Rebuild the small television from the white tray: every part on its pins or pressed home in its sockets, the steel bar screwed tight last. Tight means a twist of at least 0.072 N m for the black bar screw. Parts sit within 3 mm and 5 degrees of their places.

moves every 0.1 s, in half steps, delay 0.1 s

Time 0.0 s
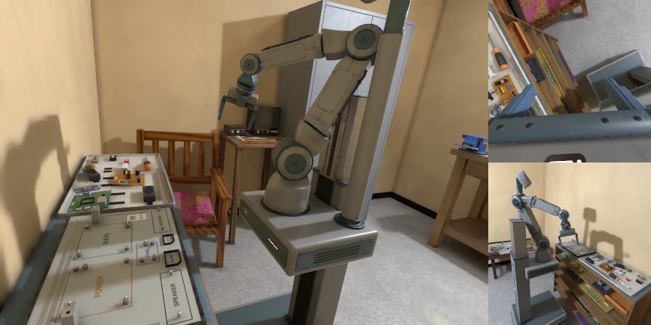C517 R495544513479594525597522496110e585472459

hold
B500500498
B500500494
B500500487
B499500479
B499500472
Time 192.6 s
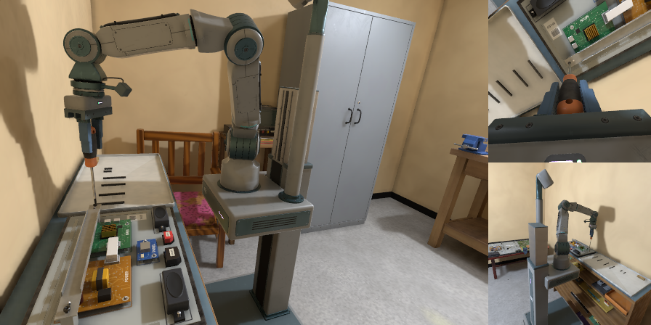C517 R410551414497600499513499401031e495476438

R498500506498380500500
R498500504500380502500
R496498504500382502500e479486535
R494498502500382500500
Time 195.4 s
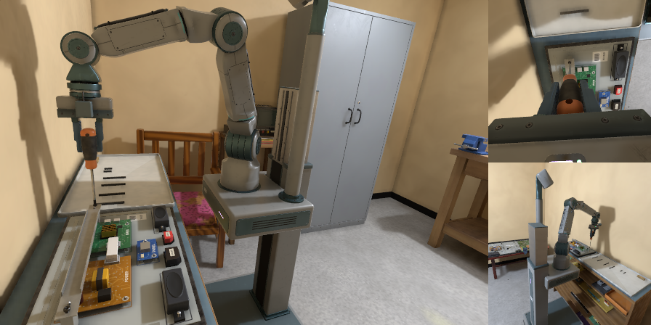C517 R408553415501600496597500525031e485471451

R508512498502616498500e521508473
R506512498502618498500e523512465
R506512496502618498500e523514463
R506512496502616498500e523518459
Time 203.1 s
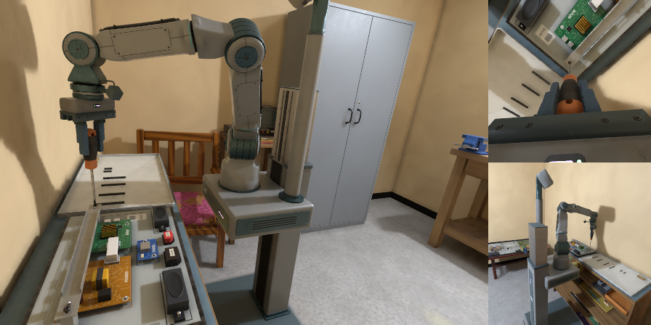C517 R409553413496600501453499412031e497482429

R498512494500616498500e501552446
R496512494500618498500
R496512496500618500500
R496512496502616500500
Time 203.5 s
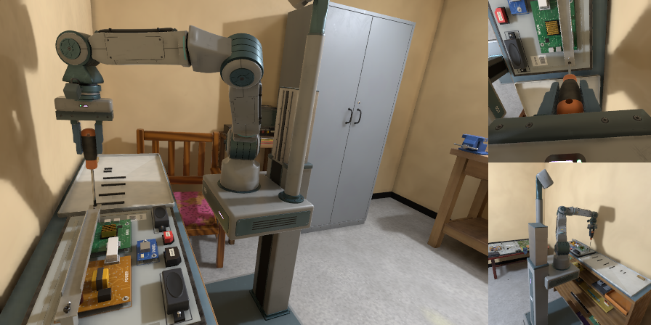C517 R409553413499600503403499476031e497492419

R494512498502616498500e487554458
R494512500500618498500e483554460
R496512502500618500500e485550466
R498510500502616500500e487546472
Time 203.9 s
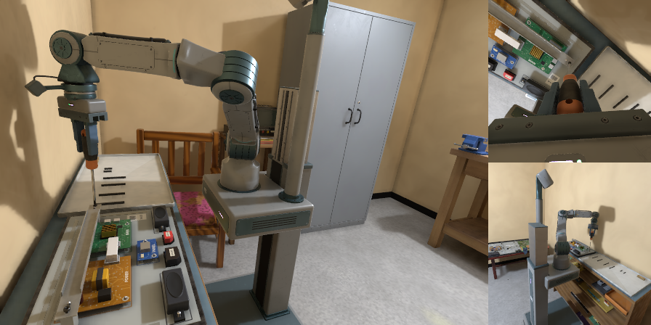C517 R407553413502600502423500564031e494504410

R498508502502616498500e485546474
R498504502502606498500
R500498500500550500500
R502492498500486500500
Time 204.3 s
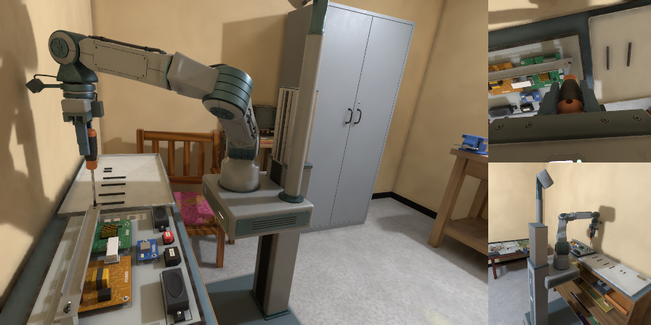C517 R407553413503600502477499597031e491510406

R502490496498432500500
R504492496498398500500e513464520
R506496496498384500500e517462522
R506498496500382500500
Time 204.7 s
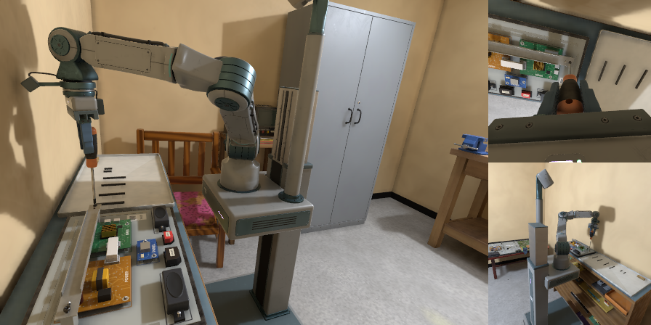C517 R408552412502600503423500564031e494503410

R504500500500382500500
R506500502498380500500e517456534
R506498500498380500500
R506498502498382500500
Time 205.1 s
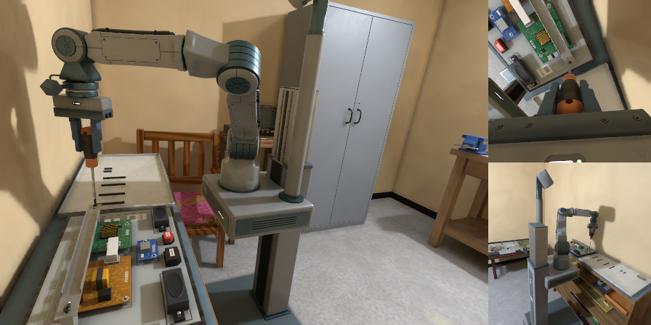C517 R408552412499600503400500493031e496496415

R506500504498382500500e507450548
R504500506498382500500
R504498504500380502500
R502498506500380502500e493456554
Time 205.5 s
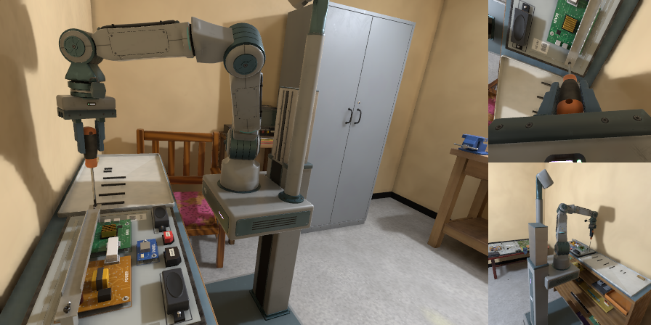C517 R409552413497600501441500419031e497486425

R502498506498382500500
R498500506498382500500e481466553
R498500508498382500500
R498498506500382500500
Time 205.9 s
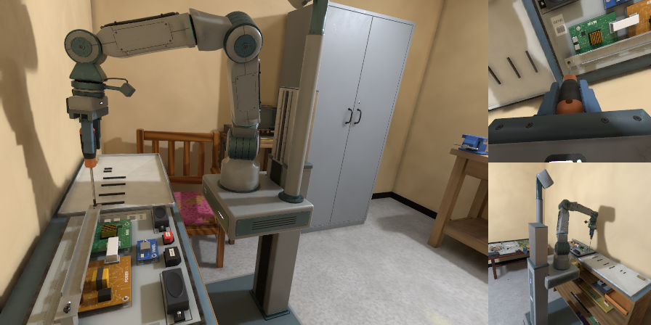C517 R410552414497600498534499406031e494475440

R496498504500380500500e477480541
R494498504500380500500
R496500502498382500500
R494498502498382500500e479492525
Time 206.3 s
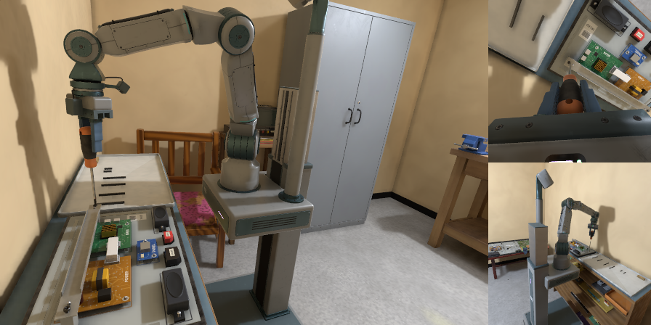C517 R409552415500600497594499466031e488471448

R494498500498380502500
R494500498500380502500
R494498498500382500500
R496498498500382500500e482502508
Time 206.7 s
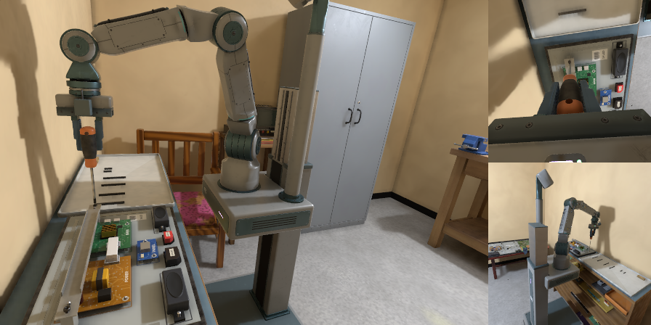C517 R408552415501600498591500541031e485471451

R496500496498382500500
R498500494498380500500
R498500496498380500500
R500504496500390500500e490500504
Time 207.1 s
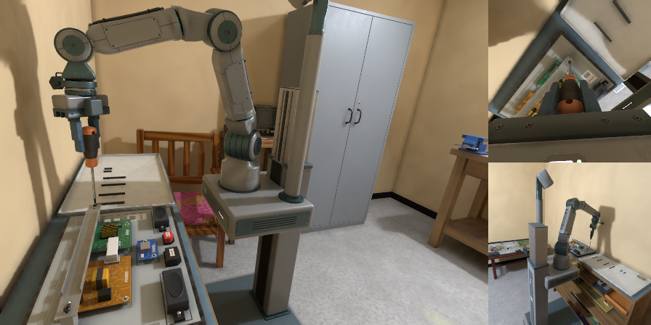C517 R407552414503600500517500599031e480471454

R500510496500430500500
R502516496500472500500
R500512500
hold
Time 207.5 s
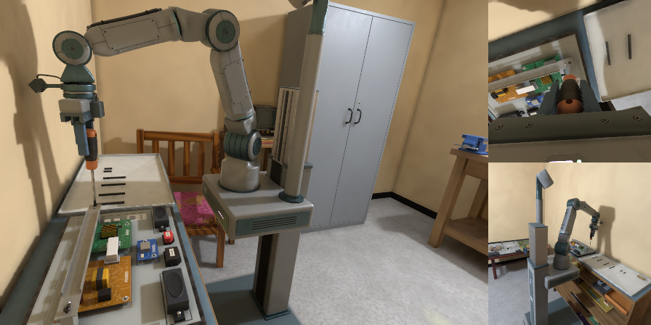C517 R407553413503600501485500599031e480471454

R500508500
hold
R500508502500510500500
R500508502500548500500
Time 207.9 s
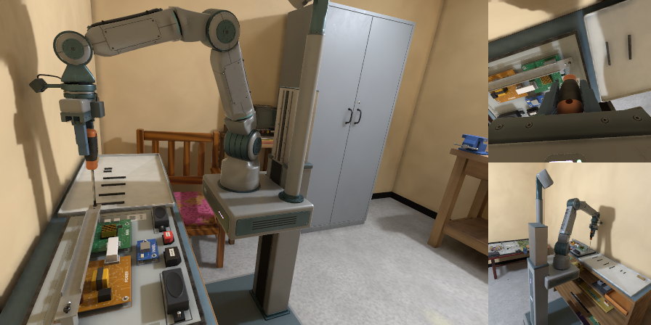C517 R407553413503600501487500599031e480471454

R500510504500590500500
R500510504500612498500e512504484
R502510504500616498500e516504482
R504510504502616500500e518502484
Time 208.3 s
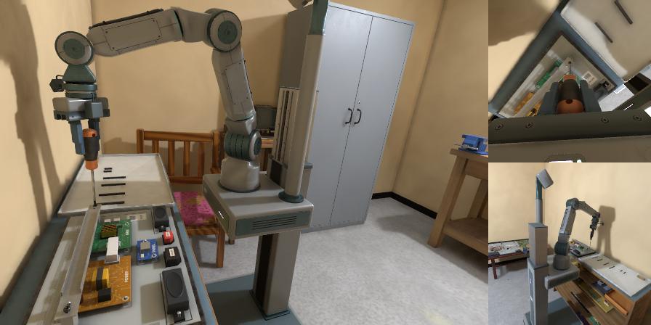C517 R407553415503600498556500583031e482471452

R506510502502616500500e518502486
R506510502500618498500e518504484
R506510502500618498500
R506510500500616498500
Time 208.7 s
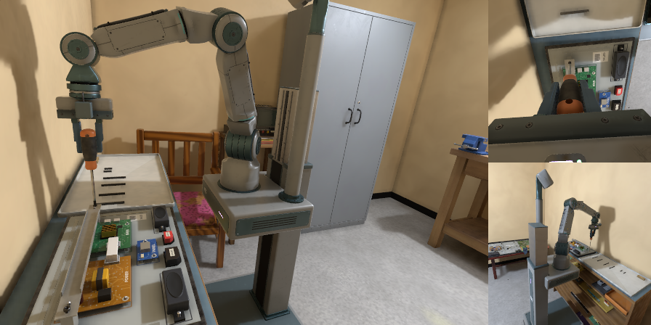C517 R408553415501600497597500524031e485471450

R506510498502616498500e521508473
R506510496502618498500e523512465
R508512496500618498500e525514463
R506512496500616500500e523518459
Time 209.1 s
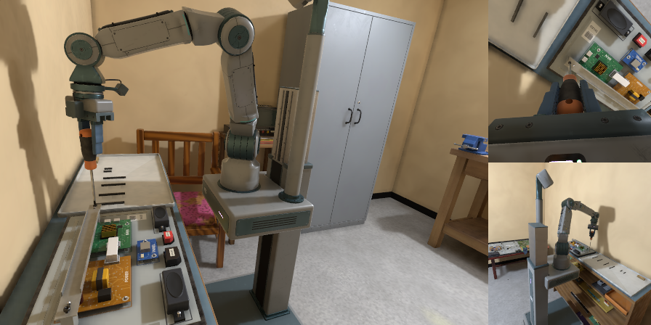C517 R409553415498600497583500444031e490472446

R504512494500616498500e523524453
R502512492500618498500e519530447
R502512492500618498500e519534445
R502512492500618500500e517538444
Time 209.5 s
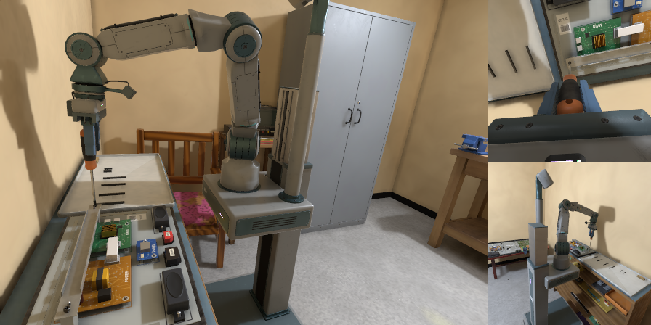C517 R409553414497600499504499400031e495478435

R500512492500612500500e513540444
R500512492500586500500
R500500502500466500500
R500500504
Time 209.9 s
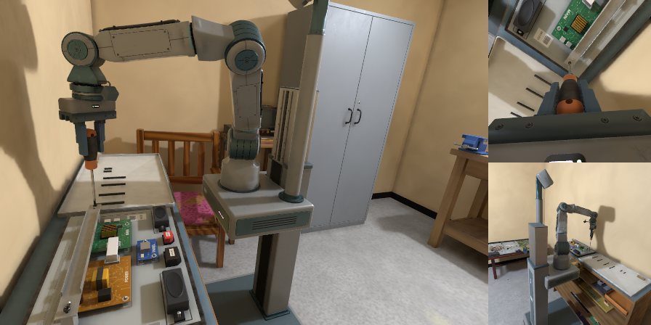C517 R410553413496600502467501406031e497482430

hold
hold
hold
R500506498500508500500
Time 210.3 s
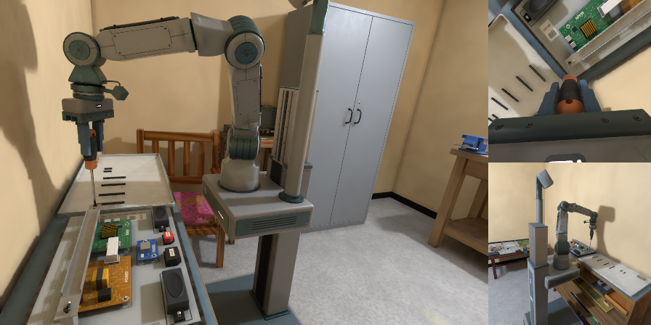C517 R410553414496600501479500402031e497480432

R500512496500516500500
R500512494500526500500e501518478
R500512496500530500500
R500512496500532498500
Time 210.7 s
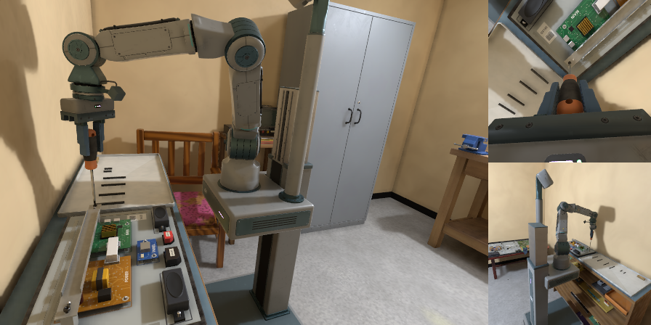C517 R410553413496600502464500407031e497483429

R498512496498530500500
R498512496498520500500
hold
R500512498
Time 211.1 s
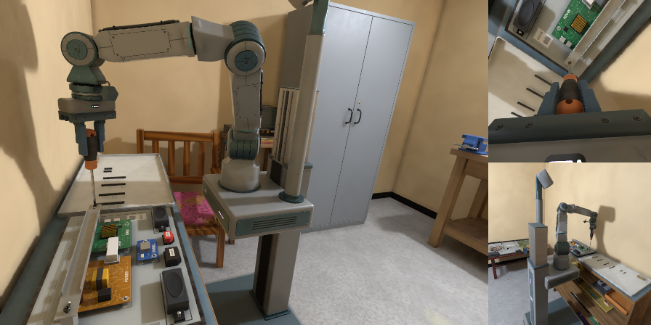C517 R409553413496600502453500412031e497484427

hold
hold
R498502498e498494494
R498486498e498478494
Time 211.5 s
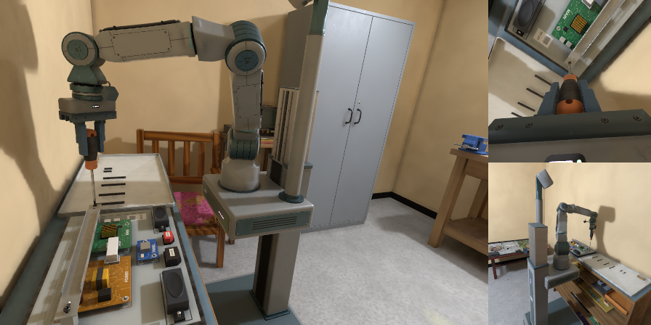C517 R410553413496600502452500412031e498484427

R500466498e498462498
R500446498e498452504
R500444502e498454504
R500462502e500470502
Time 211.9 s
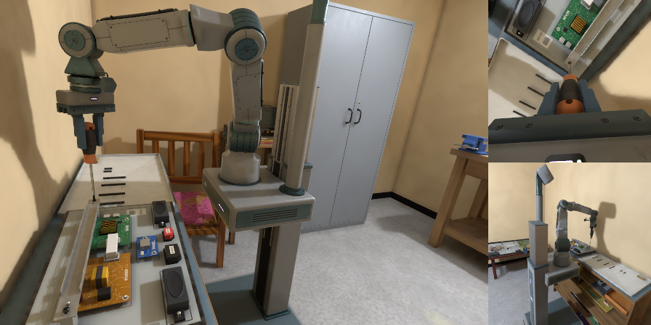C517 R409546412498600501452499412031e497475427

R500470504502502502500
hold
R498482504
hold
